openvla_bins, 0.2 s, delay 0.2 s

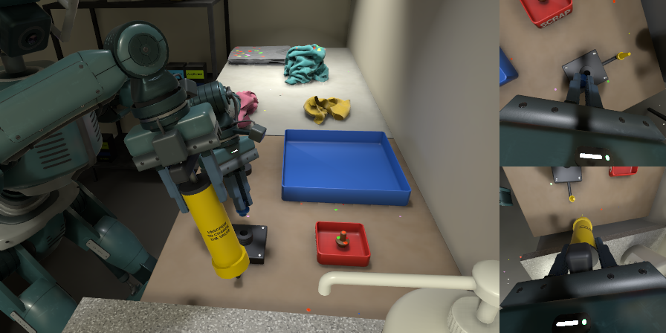R -67 43 517, 31 85 43, 95 -29 -12, 45. L -14 70 738, 29 93 24, -71 38 -60, 11. Base. Camera 539, -3 -86 -51

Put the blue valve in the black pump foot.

128 128 128 128 128 128 82 128 135 129 129 128 128 1 128 128 128
